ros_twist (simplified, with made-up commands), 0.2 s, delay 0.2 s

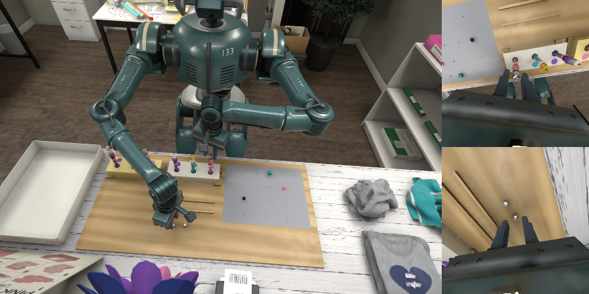R 562 -81 854, 0 0 -100, 97 -25 0, 28. L 360 27 966, -1 -1 -100, -38 -92 1, 25. Base. Camera 886 74 1647, -64 -2 -77, -6 100 3

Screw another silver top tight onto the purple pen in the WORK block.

right_twist: {linear: {x: 0.000, y: 0.000, z: 0.000}, angular: {x: 0.00, y: 0.00, z: 0.00}}
right_gripper: {position: 0.028}
left_twist: {linear: {x: 0.000, y: 0.000, z: 0.000}, angular: {x: 0.00, y: 0.00, z: 0.00}}
left_gripper: {position: 0.025}
cmd_vel: {linear: {x: 0.000, y: 0.000}, angular: {z: 0.00}}
